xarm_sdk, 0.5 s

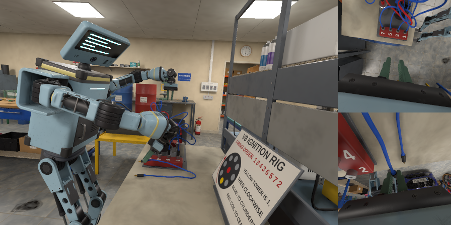R 448 -147 77, -56 -7 -82, 12 -99 1, 13. L 516 401 351, -1 -26 -96, -100 7 -1, 21. Base. Camera 610 -932 455, -7 98 -16, 100 8 5
right.set_servo_cartesian([448.1, -147.3, 76.6, 179.6, 34.5, 6.7])
right.set_gripper_position(102)
left.set_servo_cartesian([516.4, 401.3, 351.3, -179.4, -15.3, -94.0])
left.set_gripper_position(165)
base.move(0.0, 0.0, 0.0)

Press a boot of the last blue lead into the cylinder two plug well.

right.set_servo_cartesian([454.2, -140.7, 97.0, 179.6, 15.8, 9.6])
right.set_gripper_position(1)
left.set_servo_cartesian([516.5, 401.0, 350.9, -179.4, -15.3, -94.0])
base.move(0.2, -0.1, 0.0)
